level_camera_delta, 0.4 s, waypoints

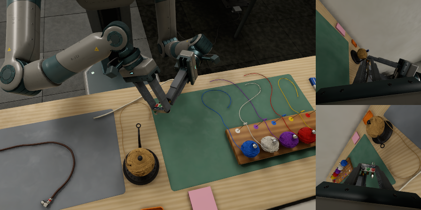R 34 603 321, 50 74 -44, -64 66 39, 54. L 68 592 345, -47 7 -88, -30 -95 9, 17. Base. Camera 1519, 4 88 48, 100 -4 0

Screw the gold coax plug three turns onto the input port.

R500500500500500500490 L500501500491501482483 B500500500
